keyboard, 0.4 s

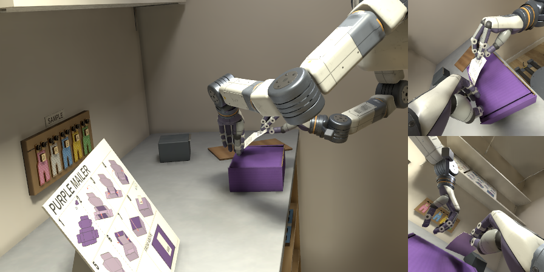R 160 377 1606, -89 42 16, -41 -91 8, 0, tips 16 40 124, 22 49 125, 4 52 124, -12 46 121, -28 49 109. L 71 414 1515, 2 100 0, -13 0 -99, 18, tips 15 -30 124, 21 -64 125, 4 -63 125, -12 -64 121, -27 -66 109. Base. Camera 1335, -2 23 97, 100 8 0

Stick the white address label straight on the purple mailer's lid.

R> d16 f34 s3
